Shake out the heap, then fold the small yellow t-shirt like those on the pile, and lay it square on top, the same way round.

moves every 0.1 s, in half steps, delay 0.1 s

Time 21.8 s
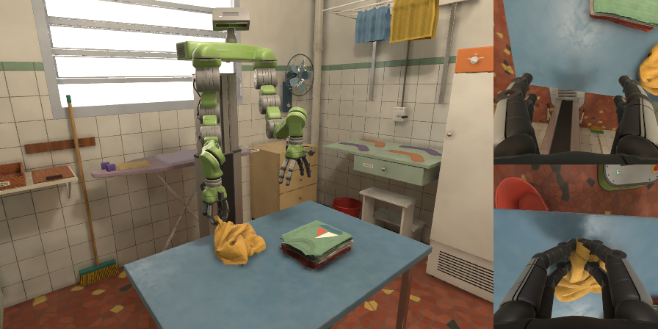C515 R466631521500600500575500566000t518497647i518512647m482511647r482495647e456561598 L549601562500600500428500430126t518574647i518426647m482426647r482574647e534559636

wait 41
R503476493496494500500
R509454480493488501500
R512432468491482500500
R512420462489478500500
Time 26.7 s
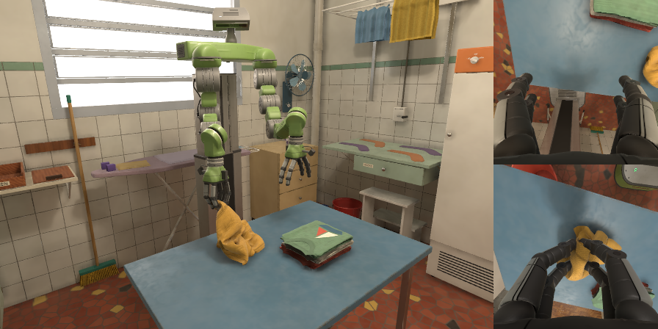C515 R470606508501599487557510581000t518497647i518512647m482511647r482495647e458554592 L549601562500600500428500430126t518574647i518426647m482426647r482574647e534559636

R510410472489476500500
R509408475487478501500
R508408482483480503500
R509408484482482505500
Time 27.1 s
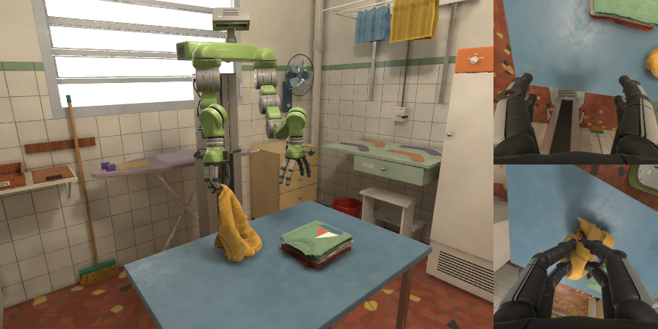C515 R472587502503597478543519588000t519497647i518512647m482511647r482495647e458548589 L549602562500600500428500430126t518574647i518426647m482426647r482574647e534559636

R508408486481482505500
R508406486480484506500
R508406486480484506500i500455468
R508406486480484506500
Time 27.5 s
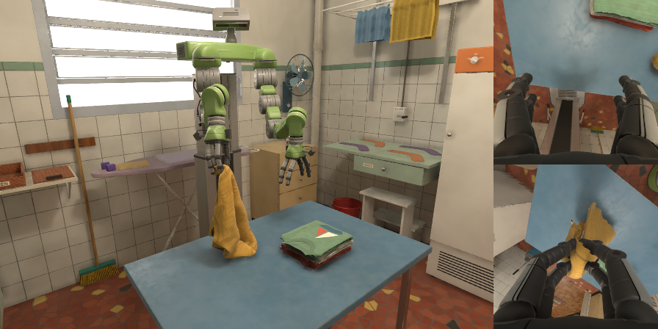C515 R474568498502594465531533589000t519496647i518512647m482511647r482495647e459544588 L549601562500600500428500430126t518574647i518426647m482426647r482574647e534559636

R506406487480484506500
R505406489480484506500e506482485
R507406490480484506500e505482483
R507404490480484506500e505478483
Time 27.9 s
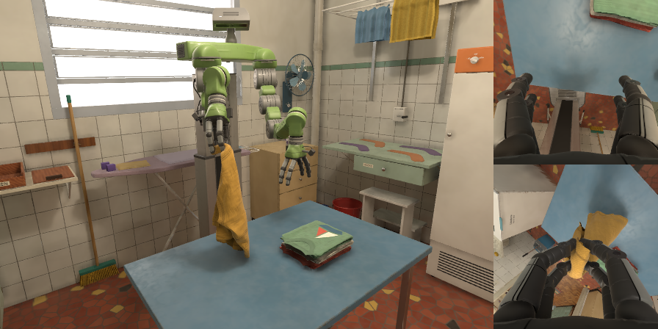C515 R475549495503588452520547586000t519496647i518512647m482511647r482495647e461540586 L549602562500600500428500430126t518574647i518426647m482426647r482574647e534560636

R506402492478484506500e505474483
R505404493478484506500e505474483
R504404495480484506500e504472480
R504402495480484506500e505470478
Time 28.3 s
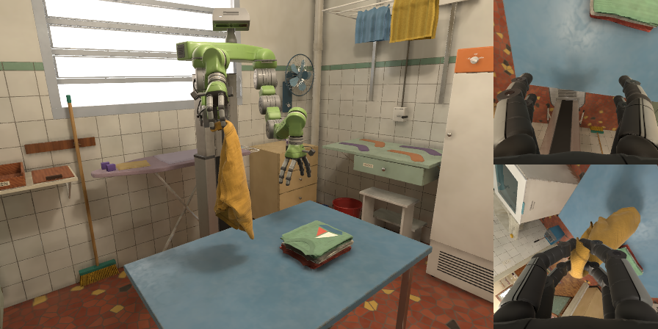C515 R476529492505580440508559580000t519496647i518512647m482511647r482495647e461534582 L549601562500600500428500430126t518574647i518426647m482426647r482574647e534559636

R503402497480486506500e505468478
R503402497478486506500e503470477
R503402499478484506500e503470473
R499404502480484506500e500472470
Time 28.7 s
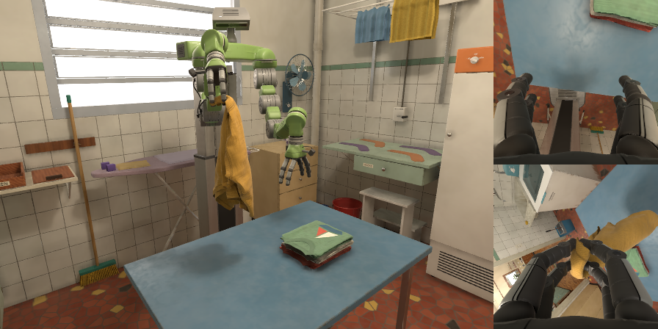C515 R477509490509571430497571571000t519496647i518512647m482511647r482495647e462528578 L549602562500600500428500430126t518574647i518426647m482426647r482574647e534559636

R498418504482486505500e501474474
R500440504488490503500e501478483
R500468504493496501500e500488491
Re500496496
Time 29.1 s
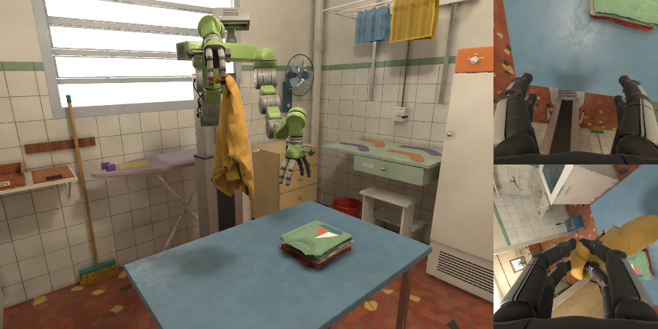C515 R477496490512565425490576564000t519496647i518512647m482511646r482495647e462523574 L549601562500600500428500430126t518574647i518426647m482426647r482574647e534559636

hold
hold
hold
hold
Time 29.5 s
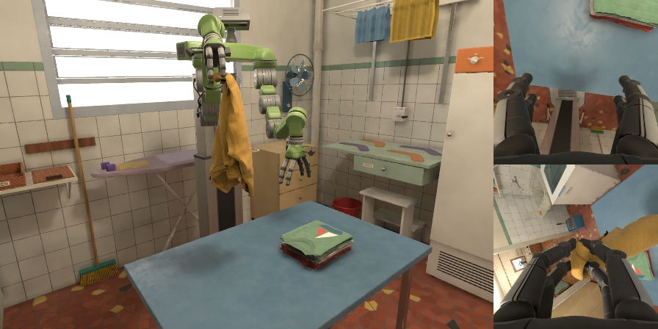C515 R477496490512564425490576564000t519496647i518512647m482511646r482495647e462523574 L549601562500600500428500430126t518574647i518426647m482426647r482574647e534559636

R499496506
hold
hold
hold
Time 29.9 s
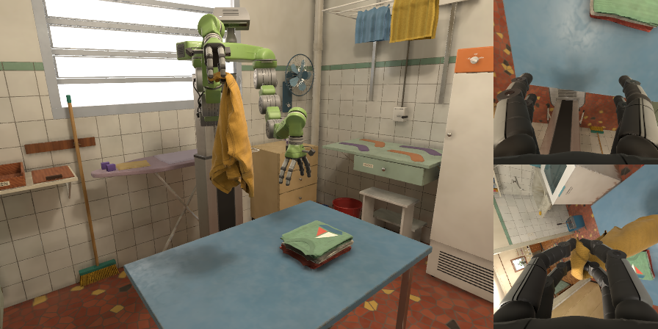C515 R477496490512564424490577564000t519496647i518512647m482511646r482495647e462523574 L549601562500600500428500430126t518574647i518426647m482426647r482574647e534559636

hold
hold
hold
hold
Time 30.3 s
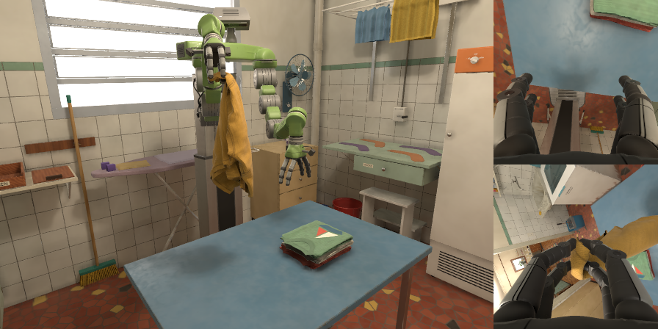C515 R477496490512564424490576564000t519497647i518512647m482511646r482495647e462523574 L549601562500600500428500430126t518574647i518426647m482426647r482574647e534559636

hold
hold
hold
hold
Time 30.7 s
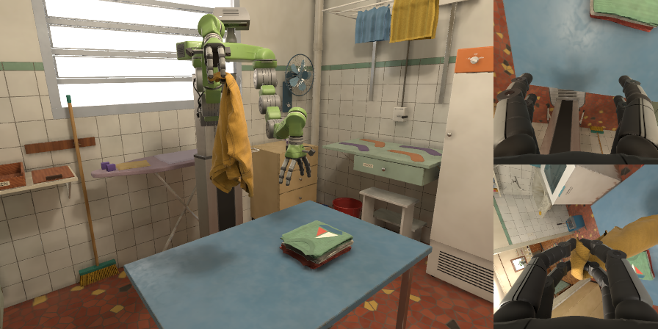C515 R477496490512564424490577564000t519497647i518512647m482511646r482495647e462523574 L549601562500600500428500430126t518574647i518426647m482426647r482574647e534559636

hold
hold
hold
hold
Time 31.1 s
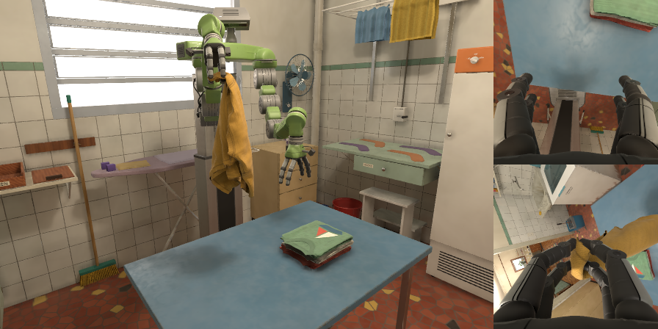C515 R477496490512564424490576564000t519497647i518512647m482511646r482495647e462523574 L549601562500600500428500430126t518574647i518426647m482426647r482574647e534559636

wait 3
L500498504
R502498505 L501498507
R505498509500498500500 L504498511 B501498499
R510498513 L507498514 B502496498
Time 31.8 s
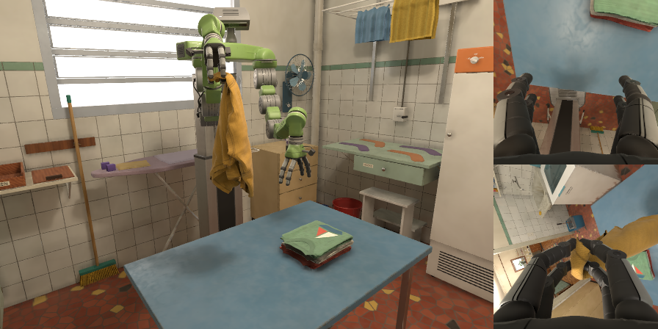C515 R477496491512564425490577564000t519497647i518512647m482511646r482495647e462523574 L549601563500600500428500430126t518574647i518426647m482426647r482574647e534560636

R511498516 L509498515500498500500 B503495496
R513500515500498500500 L510498517 B503494495
R518498519 L514500524500498500500 B504492495
R523496523500496500500 L516500529 B504490495
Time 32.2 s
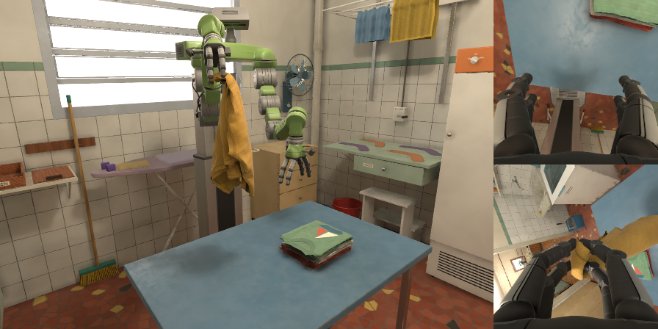C515 R477496490512564424490577564000t519497647i518512647m482511646r482495647e461523573 L549602562500600500428500430126t518574647i518426647m482426647r482574647e534561635

R524496526 L517498531500496500500 B505490494
R525498528500496500500 L520498535 B505489492
R528498532 L521498538500496500500 B506488491
R532498532500496500500 L522498540 B506487491
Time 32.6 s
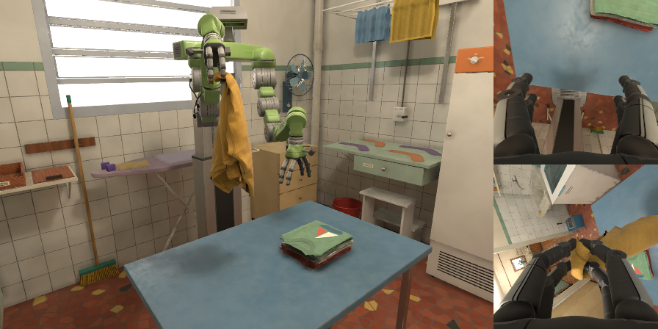C515 R477496490512564425490576564000t519497647i518512647m482511646r482495647e460524572 L549601563500600500428500430126t518574647i518426647m482426647r482574647e532564634

R532498532500496500500 L523498541500496500500 B507486491
R533498534500496500500 L525498542500496500500 B507485491
R535498535500496500500 L524500544500496500500 B507485490
R537498536500496500500 L526500544500496500500 B507485490
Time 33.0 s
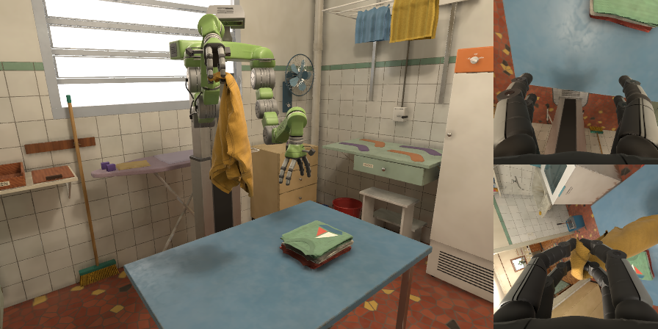C515 R477496490512564424490577564000t519497647i518512647m482511646r482495647e458525570 L549601562500600499428499430126t518574647i518426647m482426647r482574647e530567633

R536498538500496500500 L526498546501496498500 B508484490
R538496538500494500500 L527498549503496499500 B508484490
R537498536 L526500546502496501500 B508484489
R535498535500496500500 L526500544500496500500 B507485489
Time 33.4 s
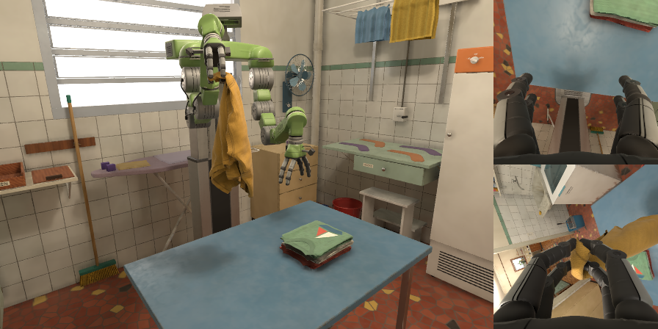C515 R477496490512564424490577564000t519497647i518512647m482511646r482495647e456525567 L549601562500600500428500430126t518574647i518426647m482426647r482574647e528567631

R535498535500496500500 L524498544500496500500 B507485490
R535498535500494500500 L524498544 B507485491
R533498534 L523500541500496500500 B507485491
R530498531500496500500 L522500538 B506486491
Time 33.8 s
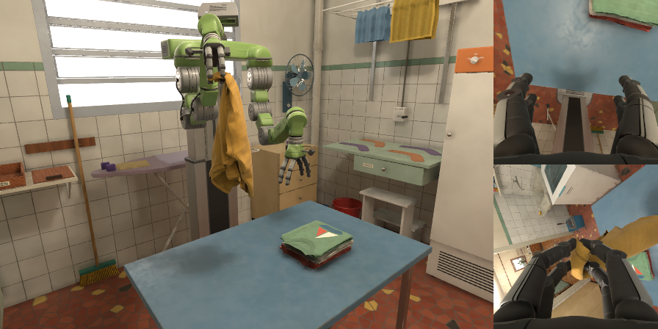C515 R477496490512564424489577563000t519497647i518512647m482511646r482495647e455526564 L548601562500600499428499430126t518574647i518426647m482426647r482574647e524567630

R527498527 L521500536500496500500 B506488492
R525498527500496500500 L518498534 B506489492
R525498527 L517498531500498500500 B505490493
R524498524 L517500527501498498500 B504491494
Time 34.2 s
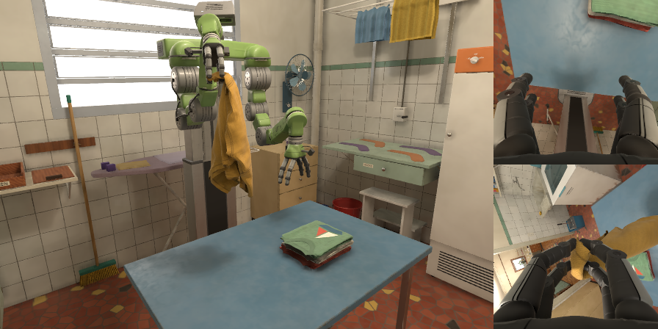C515 R476496490512564424490577563000t519497647i518512647m482511646r482495647e453527562 L548601562500600499428499431126t518574647i518426647m482426647r482574647e522567629

R519498521500498500500 L516500524 B504492495
R513498519 L511498520500498500500 B503493495
R511498514500498500500 L508498517 B502495496
R507498510 L505500513 B502496498
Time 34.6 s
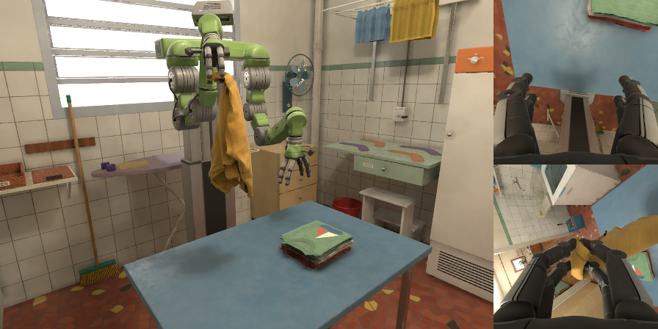C515 R476496490512564424490577563000t519497647i518512647m482511646r482495647e453527561 L548601562500600500428500431126t518574647i518426647m482426647r482574647e520567628

R505498509500498500500
L502500505
hold
hold
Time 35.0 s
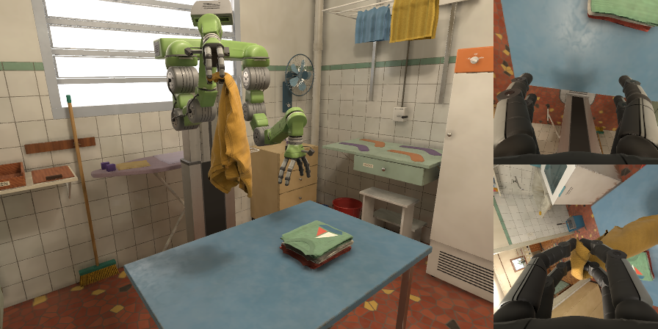C515 R476496490512564424489576564000t519497647i518512647m482511646r482495647e453527560 L548602562500600500428500431126t518574647i518426647m482426647r482574647e520567628

hold
hold
hold
hold
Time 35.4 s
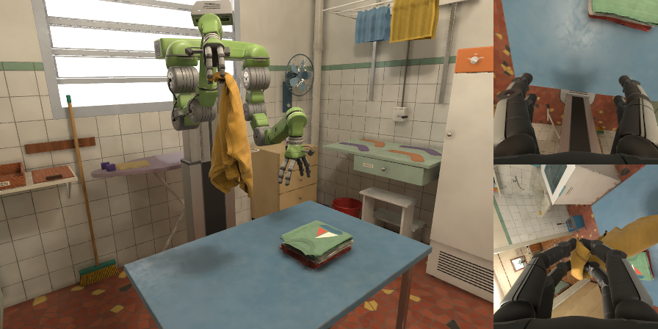C515 R476496490512564424489577564000t519497647i518512647m482511646r482495647e453527560 L548601562500600500428500431126t518574647i518426647m482426647r482574647e520567628

hold
hold
hold
hold
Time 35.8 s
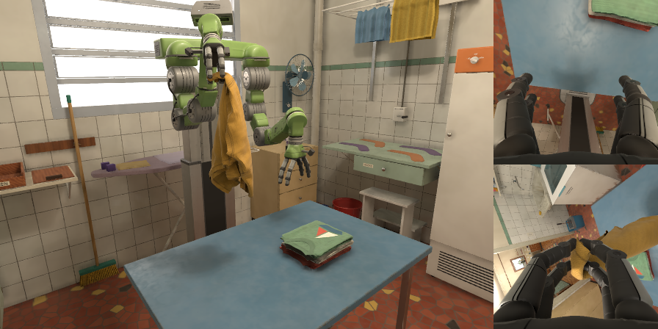C515 R476496490512564424489577564000t519497647i518512647m482511646r482495647e453527560 L548602562500600500428500431126t518574647i518426647m482426647r482574647e520567628

hold
hold
hold
hold
hold
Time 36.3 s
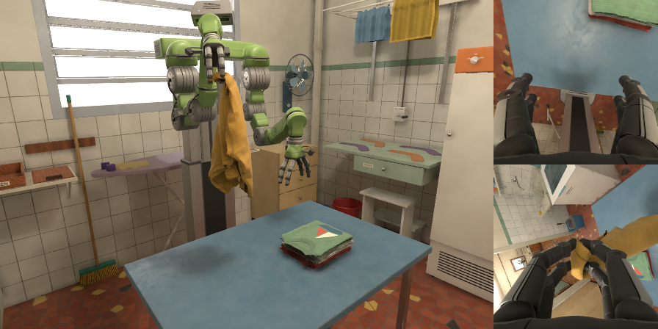C515 R476496490512564424489576564000t519497647i518512647m482511646r482495647e453527560 L548602562500600500428500431126t518574647i518426647m482426647r482574647e520567628

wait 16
L501500503
L504502506501502498500
L509504509502506495500
L513508510501510492500
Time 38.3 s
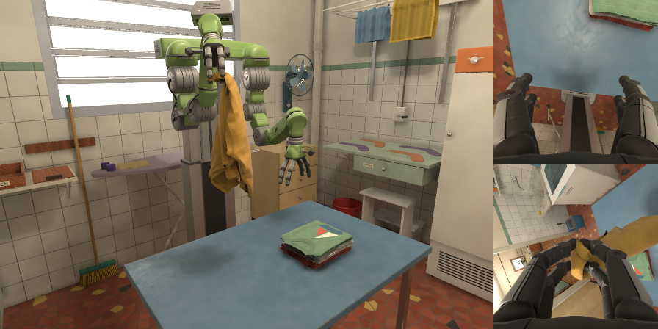C515 R476496490512564424489576564000t519497647i518512647m482511646r482495647e453527560 L549602563502600500427501432126t518574647i518426647m482426647r482574647e520567629

L519512513502512490500
L524514515504514486500e497504507
L530516516505518485500e495502511
L533518515504522482500e494504513
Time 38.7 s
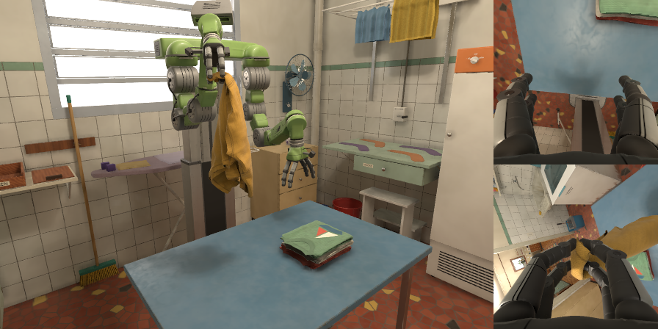C515 R476496490512564425489576564000t519497647i518512648m482511646r482495647e453527560 L555605565510599502420510440126t518574647i518426647m482426647r482574647e519568630

L537520514503524479500e494506515
L541518511502526477500e492506518
L543518506502528475500e492508518
L546518500501532474500e491508520
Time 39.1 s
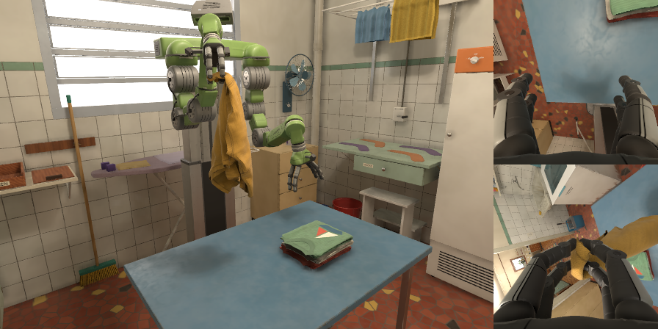C515 R476496490512564424489576564000t519497647i518512648m482511646r482495647e453527560 L563609567526597501413524456126t518574647i518426647m482426647r482574647e517570634

L545516496498534471500e489508526
L544514489496536470500e487508529
L539512480492538468500e487508529
L535510474490538469500e486508531
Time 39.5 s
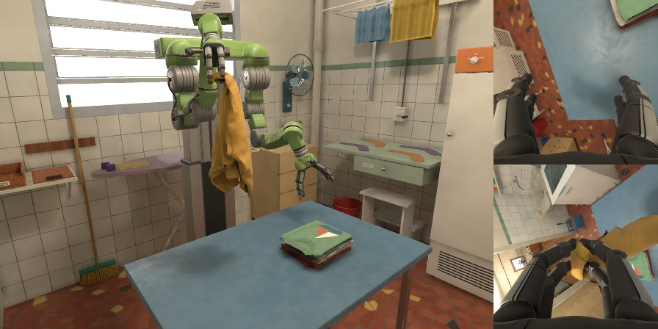C515 R476496490512564424489576564000t519497647i518512648m482511646r482495647e453527560 L573612564544589490412541478126t518574647i518426647m482426647r482574647e515571639

L530506467486540468500e485508533
L523500462483540469500e485506535
L514496458481540468500e484506537
L507490455477540468500e484504537
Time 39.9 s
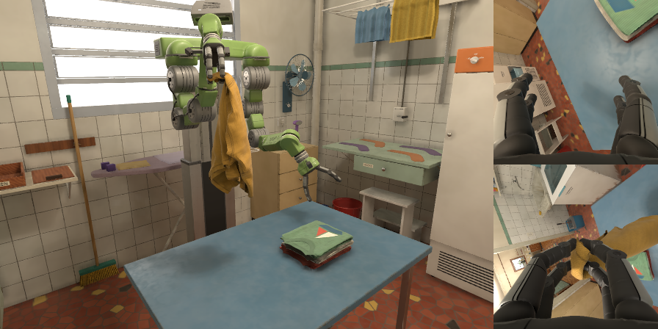C515 R476496490512564424489577564000t519497647i518512648m482511646r482495647e453527560 L579613555557576468419559497126t518574647i518426647m482426647r482574647e512573646

L496484455474540469500e483504538
L487476455472540470500e483502538
L477470457470538469500
L472468459469536467500
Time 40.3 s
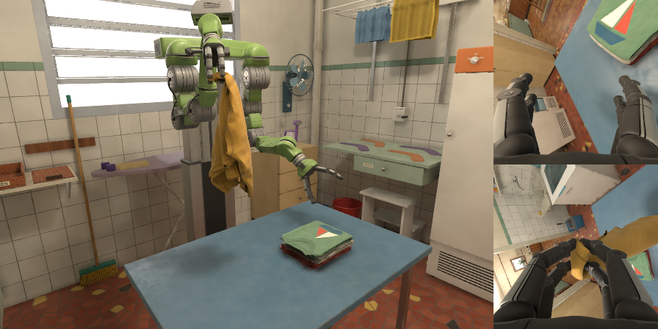C515 R476496490512564424489577564000t519497647i518512648m482511646r482495647e453527560 L577608545558555440434575505126t518574647i518426647m482426647r482574647e509573653

L472472455472536464500
L466484448477538459500
L456494441482540457500
L444492438484544452500
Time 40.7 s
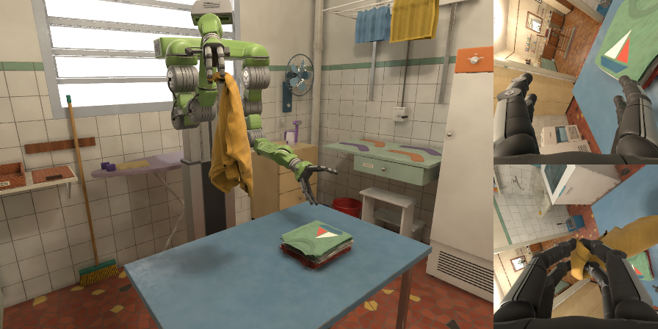C515 R476496490512564424489577564000t519497647i518512648m482511646r482495647e453527560 L570604533551528418459591506126t518574647i518426647m482426647r482574647e508575655

L440470438486546442500
L438444442489548430500
L434432447492550420500e514480469
L427434457494550414500e512492473
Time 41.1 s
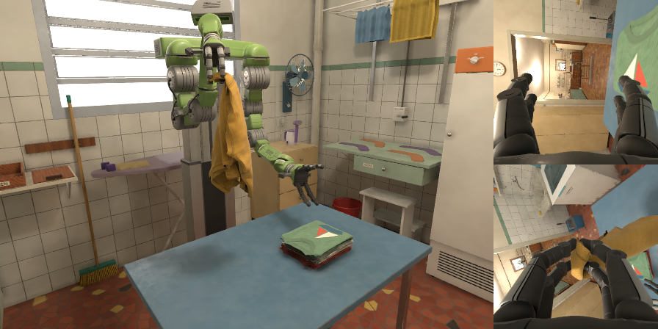C515 R476496490512564424489576564000t519497647i518512648m482511646r482495647e453527560 L555592520524500403515599504126t518574647i518426647m482426647r482574647e510573650

L429440467496546409500e510496476
L437444479499542403500
L445458491502540402500
L452474499504538406500
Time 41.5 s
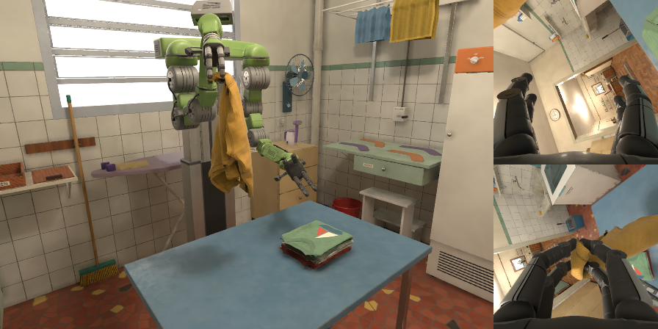C515 R476496490512564425489576564000t519497647i518512648m482511646r482495647e453527560 L543582515495494400567574492126t518574647i518426647m482426647r482574647e512572646

L462492507507534414500
L471504511509530425500
L478516514509528434500
L487518514510524443500
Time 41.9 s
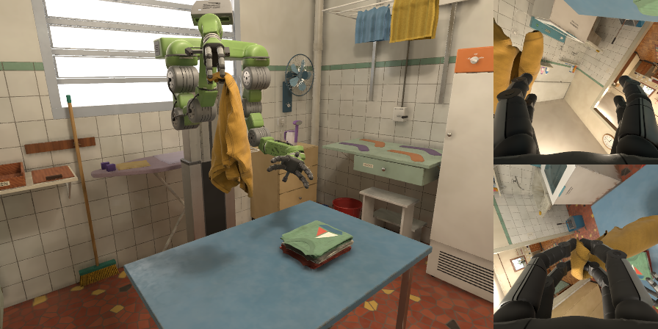C515 R476496490512564424489577564000t519497647i518512648m482511646r482495647e453527560 L536584517474508404593529477126t518574647i518426647m482426647r482574647e514571644

L493520516510520452500
L495518515510516463500
L499514513508512473500
L500508509505508483500
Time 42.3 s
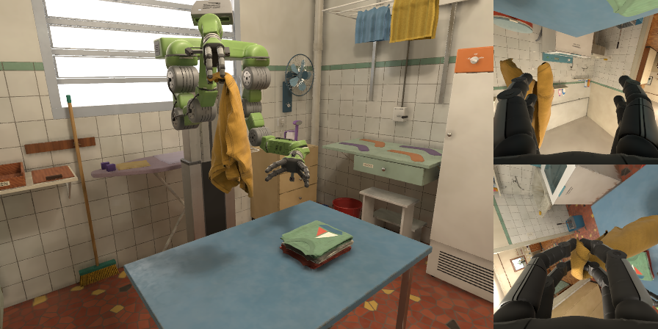C515 R476496490512564424489576564000t519497647i518512648m482511646r482495647e453527560 L535588520467523409594504467126t518574647i518426647m482426647r482574647e514570643

L501504507502504490500
hold
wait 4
L497498503
hold
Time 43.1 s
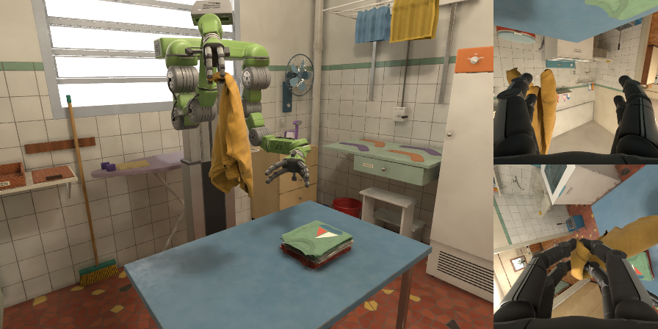C515 R476496490512564424489576564000t519497647i518512648m482511646r482495647e453527560 L535589521466526409594500465126t518574647i518426647m482426647r482574647e514570643

hold
L491498496500502500500t500499500i500501500m500501500r500499500
L481498489498504499500t500493500i500507500m500507500r500493500
L471496483497504501500t500488500i500512500m500512500r500488500
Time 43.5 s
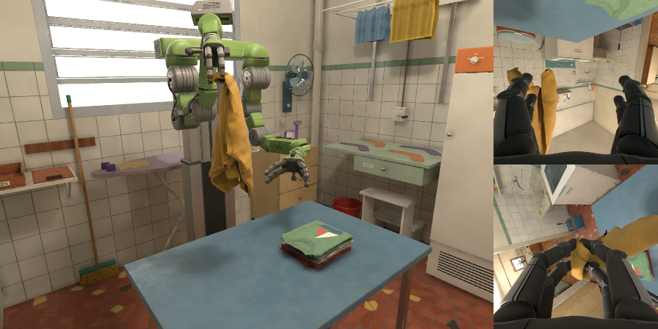C515 R476496490512564424489577564000t519497647i518512648m482511646r482495647e453527560 L533589520465525410593500464126t518572647i518428647m482428647r482572647e515570642

L466496478497504503500t500489500i500511500m500511500r500489500
L460498476497506503500t500491500i500511500m500511500r500489500
L460498478496506500500t500494500i500510500m500510500r500490500
L461496479496506500500t500495500i500504500m500504500r500496500
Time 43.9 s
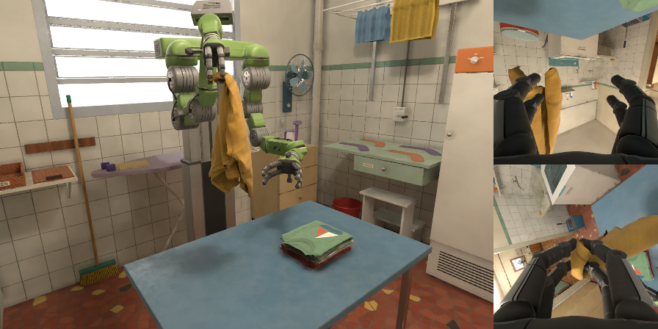C515 R476496490512564424489576564000t519497647i518512648m482511646r482495647e453527560 L526588515462523410592500461103t518560647i518441647m482441647r482559647e515570640

L461496479497506503500t500495500i500504500m500504500r500496500
L462496477497506503500t500502500i500506500m500506500r500494500
L460498476497506501500t500490501i500523499m500523499r500477499
L460498476496506500500t500499500i500501500m500501500r500499500
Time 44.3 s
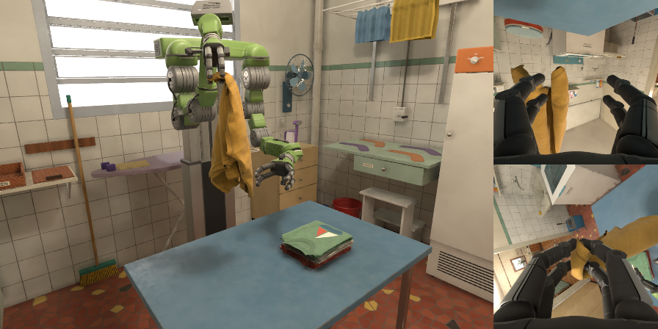C515 R476496490512564424489577564000t519497647i518512648m482511646r482495647e453527560 L518588510458520412590500457093t518556647i518448647m482448647r482552647e515571637

L462498477495506502500t500492500i500506500m500506500r500494500
L471496483t500502499i500489500m500489500r500511500
L479496488
L488498497500502500500
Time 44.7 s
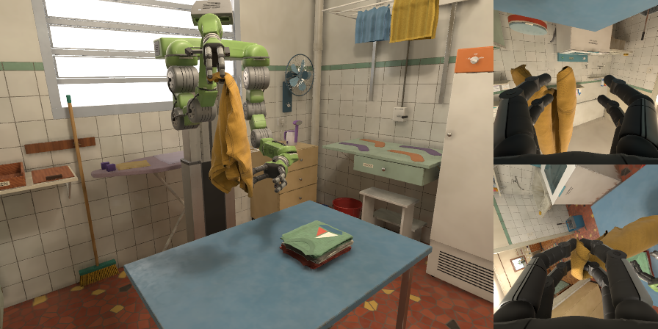C515 R476496490512564424489576564000t519497647i518512648m482511646r482495647e453527560 L511588505455518412589500454083t518551647i518452647m482452647r482548647e516571634

hold
hold
hold
L499498502
hold
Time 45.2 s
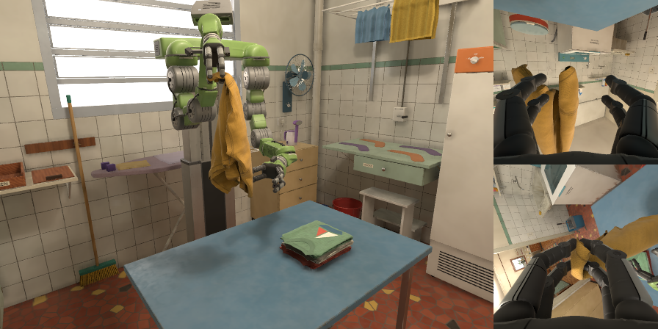C515 R476496490512564424489576564000t519497647i518512648m482511646r482495647e453527560 L510588505454518413589500454089t518553647i518447647m482447647r482553647e516571633

L495498496t500491500i500505500m500505500r500495500
L490498489i500511500m500511500r500489500
L481498479498502499500t500493500i500511500m500511500r500489500
L475498472500504500500t500499500i500505500m500505500r500496500
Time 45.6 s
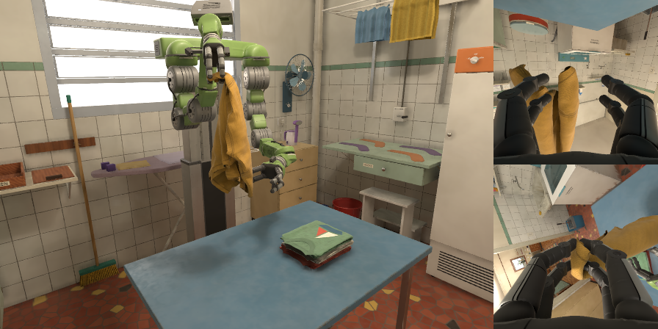C515 R476496490512564424489577564000t519497647i518512648m482511646r482495647e453527560 L507588501454517413588500453072t518544647i518457647m482457647r482543647e516571631

L471498467500504500500t500498500i500503500m500503500r500497500
L471498466500504500500t500502500i500505500m500505500r500495500
L469498467t500490499i500522497m500522497r500478497
L471498467500502500500t500498500i500501500m500501500r500499500
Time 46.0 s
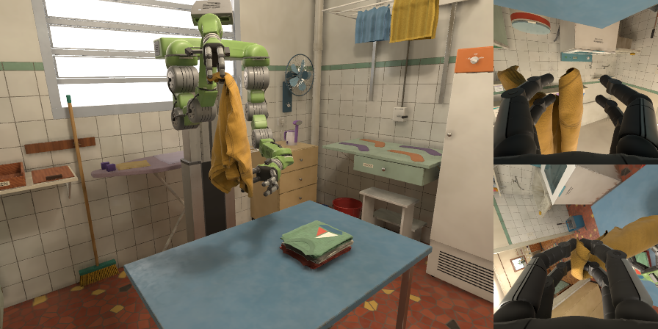C515 R476496490512564424489576564000t519497647i518512648m482511646r482495647e453527560 L501587494451517414587500451057t518541646i518468646m482468646r482532646e516569624

L474498471500502500500t500490499i500510498m500510498r500490498
L481496479500502500500t500502500i500489501m500489501r500511501
L488498488500502500500
Lr500509501
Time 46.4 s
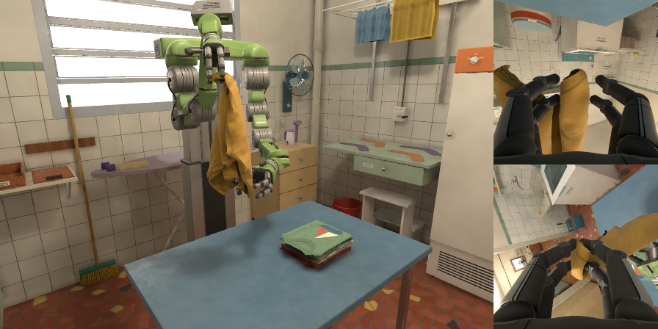C515 R476496490512564424489576564000t519497647i518512648m482511646r482495647e453527560 L498587489450517415586500449061t518539646i518463647m482463647r482537647e516568619

L497498501
Lr500501500
hold
L501498503
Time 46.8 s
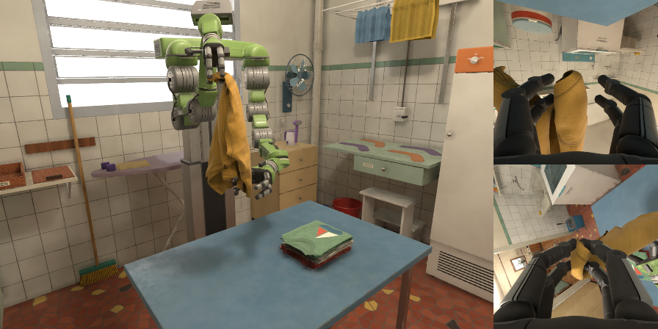C515 R476496490512564424489577564000t519497647i518512648m482511646r482495647e453527560 L497587489450517415586500449066t518541646i518459647m482459647r482541647e516568618

hold
hold
hold
hold
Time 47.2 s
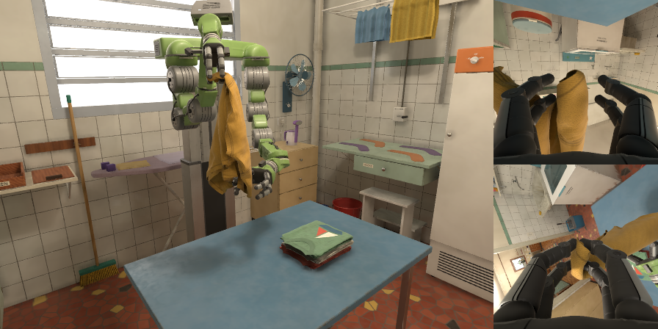C515 R476496490512564425489576564000t519497647i518512648m482511646r482495647e453527560 L497587489450517415586500449066t518541646i518459647m482459647r482541647e516568618

hold
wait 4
L504496511t500498500i500502500m500502500r500498500
L506496516t500495500i500505500m500505500r500495500
L509494519
